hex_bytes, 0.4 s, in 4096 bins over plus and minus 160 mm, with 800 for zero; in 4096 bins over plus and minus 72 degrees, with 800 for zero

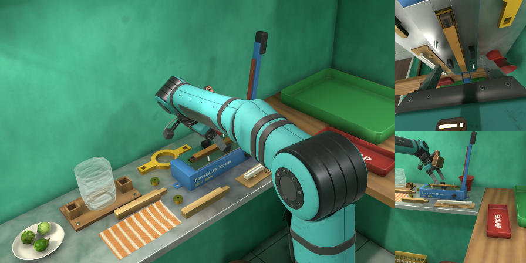R -7 711 1076, 40 86 31, -61 0 79, 91. Camera 1656, -4 53 84, 100 7 0

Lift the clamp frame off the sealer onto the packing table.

7FE7F79038008008002C3
